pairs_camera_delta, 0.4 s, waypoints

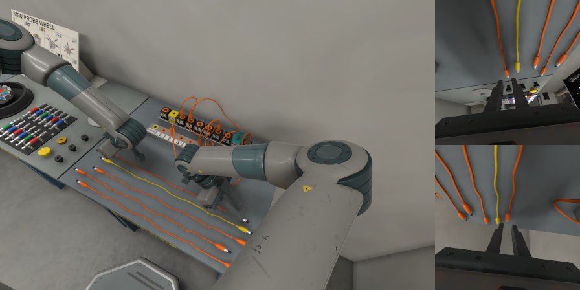R 77 222 640, 58 70 41, 44 -69 57, 23. L -431 6 754, -69 15 71, -44 69 -57, 24. Base. Camera 682, 8 -61 -79

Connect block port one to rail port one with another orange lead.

R: position x=-2 y=+20 z=+23 rotation rx=-0.1 ry=-1.0 rz=-1.2 | L: position x=-3 y=+18 z=+24 | base forward=+0 left=+0 turn_left=+0.0
